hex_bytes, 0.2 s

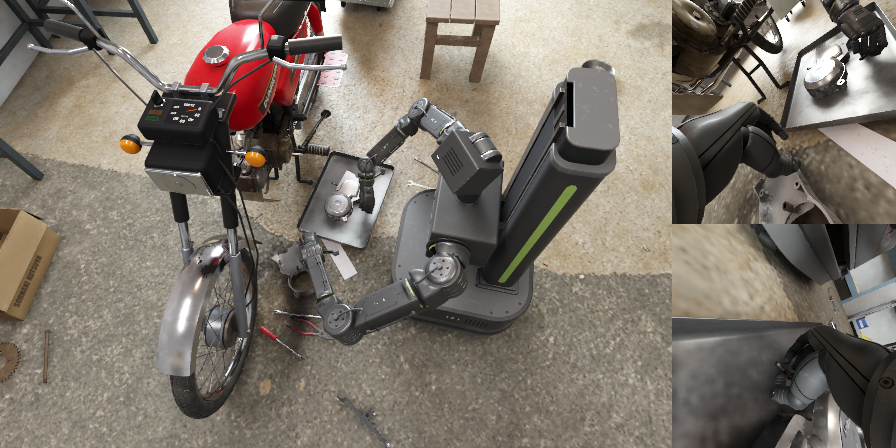R 11 1549 901, -24 97 -9, 21 -4 -98, 8, tips 14 25 90, 15 54 91, 5 36 63, -8 34 56, -18 33 50. L -188 1428 678, -3 99 10, 25 10 -96, 18, tips 13 -18 104, 13 -60 105, 5 -37 62, -8 -34 56, -18 -32 49. Base. Camera 1551, -7 88 47, 100 7 0

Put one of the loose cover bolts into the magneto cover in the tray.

800800800800800800E8180180E8018067EE7FE800800800800800800800800800800800800800800800C76800800800800800800800800800800800800800800800800800800
